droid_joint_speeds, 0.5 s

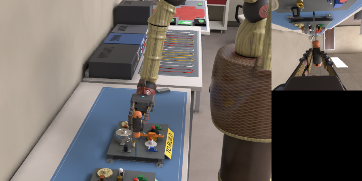R joints -28 40 64 66 106 84 9, 390 488 170, -19 98 -6, -98 -19 0, 32. Torso joints 433. Base. Camera -23 1661 847, 31 -86 -41, -94 -34 0

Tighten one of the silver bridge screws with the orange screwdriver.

[0.00, -0.08, 0.00, 0.06, -0.02, -0.11, 0.02, 0.85, 0.000, 0.000, 0.000, 0.000]
